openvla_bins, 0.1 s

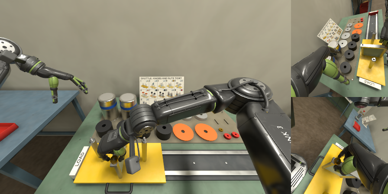R -117 227 358, -3 83 56, -100 -2 -2, 18, tips 16 24 124, 15 69 126, 6 45 69, -10 42 62, -21 41 56. L -334 -6 437, 15 91 40, -77 36 -53, 96, tips 15 12 123, 21 -106 124, 4 -106 125, -13 -107 122, -28 -104 102. Base. Head 0 34. Camera 617, 0 -82 -57

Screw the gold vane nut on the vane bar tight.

128 128 128 128 128 128 36 123 131 128 133 125 128 128 128 128 128 128 128 128 128 128 128 128 128 128 128 128 255 128 128 128 128 128 128 128 128 128 128 128 128 128 128 128 128 128 128 128 128
